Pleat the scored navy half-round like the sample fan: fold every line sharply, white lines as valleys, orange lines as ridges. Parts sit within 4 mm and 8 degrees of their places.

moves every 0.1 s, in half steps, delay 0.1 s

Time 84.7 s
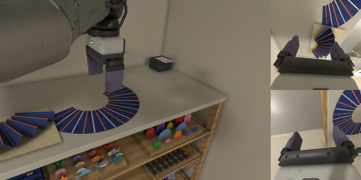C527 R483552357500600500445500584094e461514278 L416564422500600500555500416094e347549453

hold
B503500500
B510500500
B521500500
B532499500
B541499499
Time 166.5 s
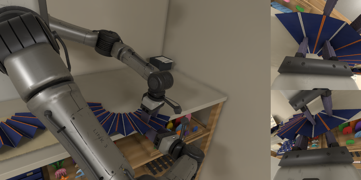C527 R524622400436500577575526561050e506593305 L520619415487598511435500424046e470555465

R502488501524500473488e498500500 L497504497500502500488
R500488500522500474500 L495506495500504500500
R495488497519498479491 L495508497501506498488
R493492498516498484500 L493506498508504492500
R491494498515498484491 L493504498517502485488
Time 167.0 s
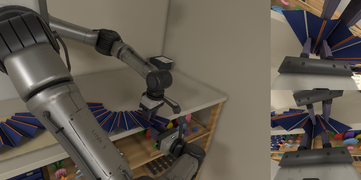C527 R525621400437500578578497563029e505594305 L519617413489599512431501428029e470554466

R493494498516498482500 L493502496520504481500e507482494
R493490498518498481490 L493502498520504481490
R495492497518498481490 L493502496520504481490
R493494498518498481491 L493502498522502480493
R493494496516500482492 L493500496522502480494
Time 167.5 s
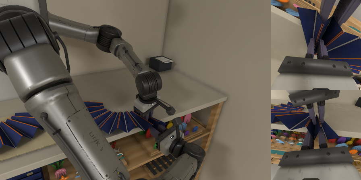C527 R524620400437500578575475561016e503595304 L517616411508596527429524434012e471550465

R491496496515500484492 L491500496518502481494
R493498496508502490493 L493500498511502487495
R493500498501502498493 L496502499505500495495
R493502496500504500494 L498504499502500500500
R493500496500504500494 L498504499500500500500
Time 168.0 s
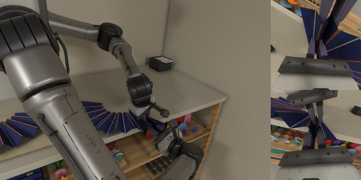C527 R523619399438500578573462557012e501596303 L515615410519591537430539440010e472548463

R491500496 L495504497500500500500
R491500496498504500500 L498504499500500500500
R491500496 L498504499
R491500496500504502500 L497504497500500498500
R491500496500504502500 L498504499500500498500
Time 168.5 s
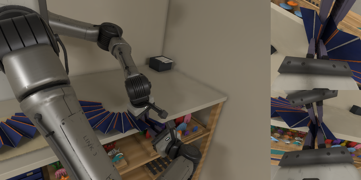C527 R522619398441500580574462555011e499596300 L514615409520591536428539442010e472547463

R491500496500504502500 L498504499500500498500
R491500496500504500500 L498504499500500498500
R488500495500504500500 L495504497500500500500
R488500495500504502500 L495504497500500500500
R491500496500504502500 L496504499500500500500
